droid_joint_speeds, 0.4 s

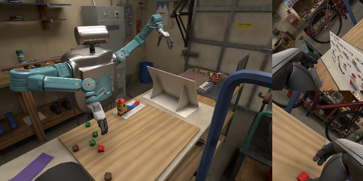R joints 122 56 -117 120 61 -73 88, 512 -267 130, 0 1 -100, 95 -30 0, 43, tips 15 18 124, 24 76 125, 7 76 125. L joints 40 108 12 99 109 -94 12, 347 478 407, 0 0 -100, -100 0 0, 96, tips 15 12 123, 21 -106 124, 4 -106 125. Torso joints 294. Base. Camera 1058 -605 657, -61 65 -45, 73 68 1

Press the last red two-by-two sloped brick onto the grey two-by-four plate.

[-0.21, -0.12, -0.03, -0.20, -0.12, -0.22, 0.51, 0.55, 0.000, 0.000, 0.000, 0.000, 0.000, 0.000, 0.000, 0.000, 0.000, 0.00, 0.00, 0.00, 0.00, 0.00, 0.00, 0.00, 0.00, 0.000, 0.000, 0.000, 0.000, 0.000, 0.000, 0.000, 0.000, 0.000, 0.000, 0.000, 0.000, 0.000]
